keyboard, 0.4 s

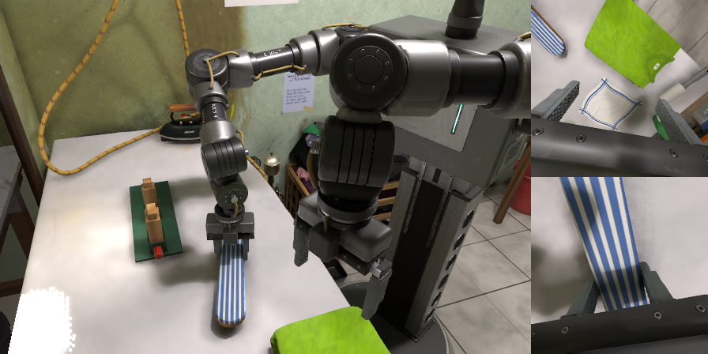R -71 734 714, 1 100 0, 100 -1 5, 55. L 101 430 372, 0 100 0, 67 0 -74, 110. Base. Camera 763, 1 57 82, 100 -2 0

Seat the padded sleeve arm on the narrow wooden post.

R> r34 x10
